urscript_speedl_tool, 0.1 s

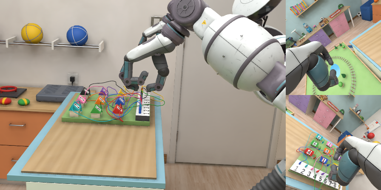R 59 334 1883, 0 99 10, -99 -1 10, 8, tips 24 38 133, 26 78 135, 8 54 93. L 11 283 988, 0 100 1, 100 0 -9, 7, tips 24 -38 133, 26 -78 135, 8 -54 93. Base. Camera 688, 1 28 96, 100 -5 0

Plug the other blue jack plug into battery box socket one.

speedl(in_tool([-0.051, -0.092, -0.116, 0.00, 0.21, -0.07]), a=5) # right
rq_move(239) # right
set_thumb([0.000, 0.000, 0.000]) # right
set_index([0.000, 0.000, 0.000]) # right
set_middle([0.000, 0.000, 0.000]) # right
speedl(in_tool([0.000, 0.000, 0.000, 0.00, 0.00, 0.00]), a=5) # left
rq_move(239) # left
set_thumb([0.000, 0.000, 0.000]) # left
set_index([0.000, 0.000, 0.000]) # left
set_middle([0.000, 0.000, 0.000]) # left
set_base([0.000, 0.000, 0.00])
